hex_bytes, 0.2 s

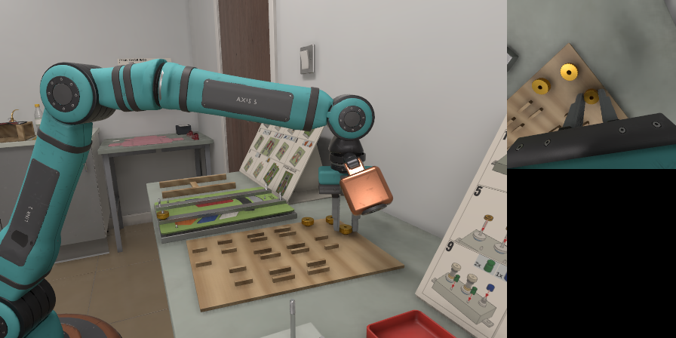R 180 284 644, 0 100 0, 99 0 -15, 26. Camera 310, -1 24 97, 100 4 0

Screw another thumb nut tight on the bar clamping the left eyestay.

8167F27398058027C7CF6
